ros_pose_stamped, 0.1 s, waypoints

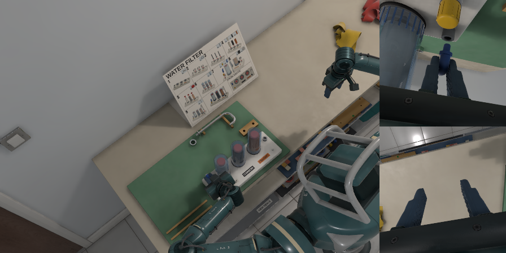R 361 -360 1062, 0 0 -100, 0 100 0, 54. L 452 220 919, 76 0 -65, -1 100 0, 13. Base. Camera -45 462 2393, 44 -20 -88, -62 -78 -13
right_pose: {position: {x: 0.3606, y: -0.3598, z: 1.0620}, orientation: {x: -0.001, y: 1.000, z: -0.001, w: 0.002}}
right_gripper: {position: 0.0543}
left_pose: {position: {x: 0.4517, y: 0.2203, z: 0.9192}, orientation: {x: -0.003, y: 0.908, z: 0.001, w: 0.420}}
left_gripper: {position: 0.0131}
base: {forward: 0.0000, left: 0.0000, turn_left: 0.000}

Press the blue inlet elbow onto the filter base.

right_pose: {position: {x: 0.3607, y: -0.3590, z: 1.0625}, orientation: {x: 0.001, y: 1.000, z: 0.000, w: 0.005}}
left_pose: {position: {x: 0.4518, y: 0.2201, z: 0.9200}, orientation: {x: -0.003, y: 0.908, z: 0.001, w: 0.420}}
left_gripper: {position: 0.0001}
base: {forward: 0.0002, left: -0.0002, turn_left: 0.000}
